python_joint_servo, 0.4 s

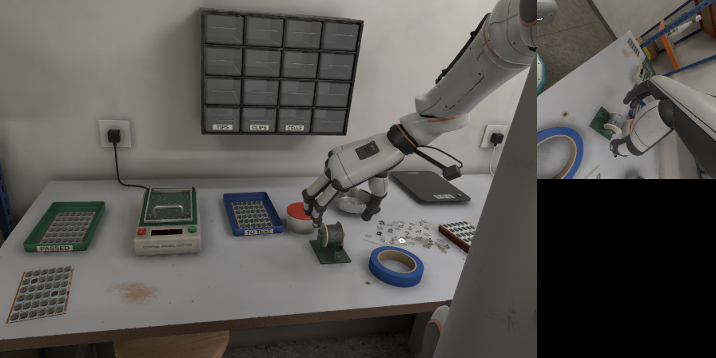R joints 21 2 120 -113 -76 62, 516 -20 108, 32 -1 -95, 0 100 -1, 95, tips 21 8 177, 33 124 178, 9 125 178, -14 57 94, -30 55 84. Torso joints 355. Camera -172 303 515, 89 -20 -41, -19 -98 7
arm.servo_j([0.365, 0.036, 2.091, -1.973, -1.334, 1.073])
arm.gripper.move(0.095)
arm.move_thumb(0.021, 0.008, 0.177)
arm.move_index(0.033, 0.124, 0.178)
arm.move_middle(0.009, 0.125, 0.178)
arm.move_ring(-0.014, 0.057, 0.094)
arm.move_little(-0.030, 0.055, 0.084)
torso.move(0.355)

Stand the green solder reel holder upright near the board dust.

arm.servo_j([0.336, 0.108, 2.105, -1.965, -1.242, 0.988])
arm.gripper.move(0.083)
arm.move_thumb(0.022, 0.014, 0.177)
arm.move_index(0.033, 0.117, 0.178)
arm.move_middle(0.009, 0.117, 0.178)
arm.move_ring(-0.014, 0.058, 0.094)
